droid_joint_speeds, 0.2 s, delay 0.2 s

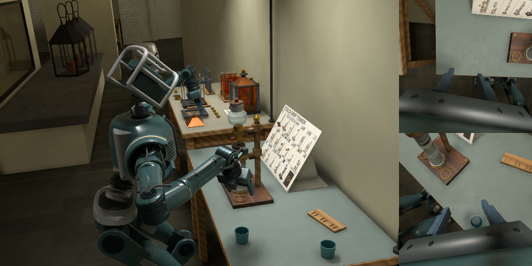R joints 101 95 -89 132 107 -69 -20, 353 -287 179, 31 43 -85, 83 -56 1, 72. L joints 133 91 -97 121 102 -107 23, 332 403 269, 25 -3 -97, -16 -99 0, 52. Torso joints 252. Base. Camera 49 -1575 897, 12 93 -35, 99 -16 -7

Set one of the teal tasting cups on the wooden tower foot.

[-0.26, 0.16, -0.38, -0.29, 0.13, 0.34, -0.92, 0.35, 0.00, 0.00, 0.00, 0.00, 0.00, 0.00, 0.00, 0.53, -0.001, 0.000, 0.000, 0.00]
